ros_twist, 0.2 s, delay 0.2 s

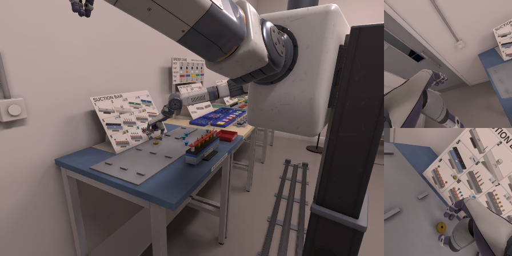R 704 -55 898, 0 0 -100, 88 47 0, 40, tips 15 19 124, 24 74 125, 7 75 125, -10 40 66, -21 39 59. L 353 353 1378, 0 0 -100, -88 -48 0, 96, tips 15 12 123, 21 -106 124, 4 -106 125, -13 -107 122, -28 -104 102. Base. Camera -115 624 1257, 62 -74 -28, -77 -64 1

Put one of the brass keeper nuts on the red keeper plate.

right_twist: {linear: {x: 0.002, y: 0.000, z: -0.058}, angular: {x: 0.00, y: 0.00, z: 0.00}}
right_gripper: {position: 0.040}
right_thumb: {thumb_x: 0.000, thumb_y: 0.000, thumb_z: 0.000}
right_index: {index_x: 0.000, index_y: 0.000, index_z: 0.000}
right_middle: {middle_x: 0.000, middle_y: 0.000, middle_z: 0.000}
right_ring: {ring_x: 0.000, ring_y: 0.000, ring_z: 0.000}
right_little: {little_x: 0.000, little_y: 0.000, little_z: 0.000}
left_twist: {linear: {x: 0.000, y: 0.000, z: 0.000}, angular: {x: 0.00, y: 0.00, z: 0.00}}
left_gripper: {position: 0.096}
left_thumb: {thumb_x: 0.000, thumb_y: 0.000, thumb_z: 0.000}
left_index: {index_x: 0.000, index_y: 0.000, index_z: 0.000}
left_middle: {middle_x: 0.000, middle_y: 0.000, middle_z: 0.000}
left_ring: {ring_x: 0.000, ring_y: 0.000, ring_z: 0.000}
left_little: {little_x: 0.000, little_y: 0.000, little_z: 0.000}
cmd_vel: {linear: {x: 0.000, y: 0.000}, angular: {z: 0.00}}
